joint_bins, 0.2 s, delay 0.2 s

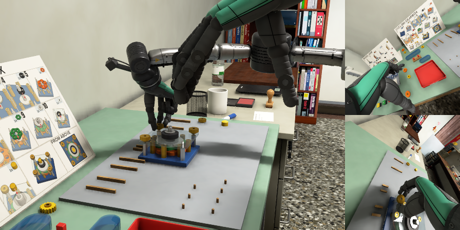R joints 109 19 -98 44 -110 113 -50, 663 -275 78, -1 0 -100, -34 -94 0, 24, tips 13 27 124, 25 66 125, 6 67 125, -10 41 59, -22 40 53. L joints 114 82 -51 126 93 -100 43, 424 293 307, 0 0 -100, -100 0 0, 96, tips 15 12 123, 21 -106 124, 4 -106 125, -13 -107 122, -28 -104 102. Torso joints 131. Base. Camera 401 732 408, 21 -94 -28, -98 -22 1

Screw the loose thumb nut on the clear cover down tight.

136 161 123 182 112 90 77 78 128 127 128 127 128 128 128 128 128 128 127 131 128 128 130 128 128 128 128 128 128 128 255 128 128 128 128 128 128 128 128 128 128 128 128 128 128 128 128 128 128 128
